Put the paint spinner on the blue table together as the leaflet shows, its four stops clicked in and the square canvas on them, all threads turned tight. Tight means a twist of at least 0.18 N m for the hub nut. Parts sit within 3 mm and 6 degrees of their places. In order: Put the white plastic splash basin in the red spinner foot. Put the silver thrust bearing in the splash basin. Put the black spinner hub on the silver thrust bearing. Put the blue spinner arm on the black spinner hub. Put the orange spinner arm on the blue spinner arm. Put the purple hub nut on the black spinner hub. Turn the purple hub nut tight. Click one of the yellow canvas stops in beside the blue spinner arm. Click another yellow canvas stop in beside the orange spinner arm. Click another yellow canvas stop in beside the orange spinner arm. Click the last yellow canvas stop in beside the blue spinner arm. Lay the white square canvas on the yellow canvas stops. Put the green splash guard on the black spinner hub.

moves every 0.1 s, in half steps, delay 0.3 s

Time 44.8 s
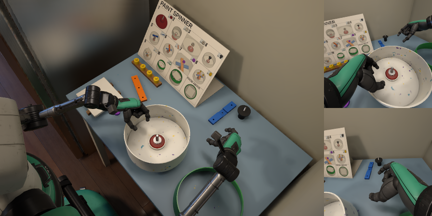C558 R558746374469571562589499546046t515505624i515588625m506544574r490540566l479539560e494736274 L478740384535587464423505436027t515482624i515424626m506457574r490459564l478460558e372748391

R527514539502528500500 L409476545491506496500
R516508527502518500500 L409476545491504498500l500501501
R509504514502510500500 L411476545489504498500e431490482
R505502505 L411476543489504496500e444496475
L418478539491504496500e456500474
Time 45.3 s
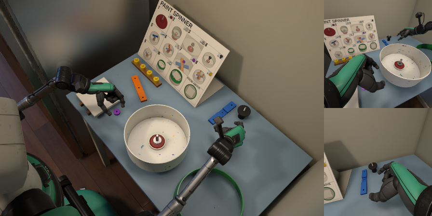C558 R567751386485570570598500522046t515505624i515588625m506544574r490540566l479539560e493734285 L454733396537582456421503439027t515482624i515424626m506456574r490460566l479460559e348744391

R500500500500502500500 L432484535493504497500
R500498500 L450488527494504499500
L467492519
L482494510
L493498504498500500500
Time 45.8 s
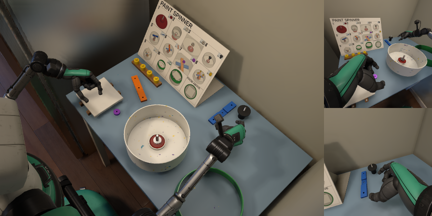C558 R567751386487570571598499519046t515505624i515588625m506544574r490540566l479539560e492734286 L435728405538577449419501441027t515482624i515424626m506456574r490460566l479461560e337744385

hold
hold
B502500500
B508500500
B516500500
